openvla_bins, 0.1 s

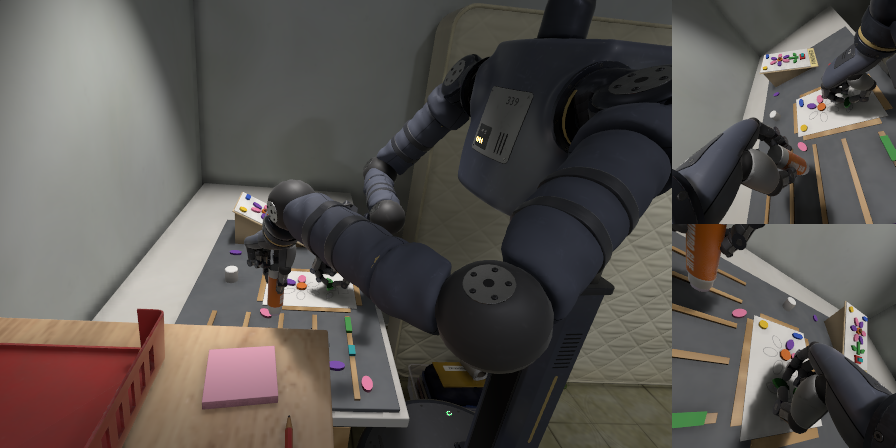R -13 146 907, -9 91 40, -92 -23 32, 3, tips 17 33 106, 18 58 108, 6 44 69, -10 41 61, -22 39 56. L -110 107 726, -9 91 40, 43 40 -81, 22, tips 16 -30 124, 23 -67 126, 6 -67 125, -10 -43 56, -22 -42 51. Base. Camera 531, 9 -91 -40

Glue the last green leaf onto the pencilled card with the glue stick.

129 130 129 126 126 122 0 128 128 128 128 128 128 128 128 128 128 128 128 128 128 128 128 128 128 128 128 128 18 128 128 128 128 128 128 128 128 128 128 128 128 128 128 128 128 128 128
